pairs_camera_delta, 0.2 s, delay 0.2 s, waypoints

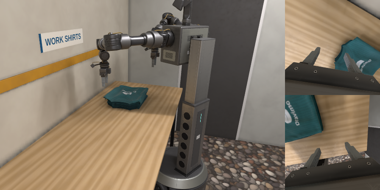R 105 -278 2035, -3 93 36, 25 -34 91, 78. L -278 -88 1645, -3 93 36, 8 -36 93, 78. Base. Camera 749, 3 -93 -35

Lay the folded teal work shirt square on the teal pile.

R: position x=+0 y=+0 z=+0 rotation rx=+0.1 ry=+0.0 rz=-0.1 | L: position x=-1 y=+2 z=-3 rotation rx=-0.3 ry=+0.4 rz=+0.3 | base forward=+0 left=+0 turn_left=+0.0
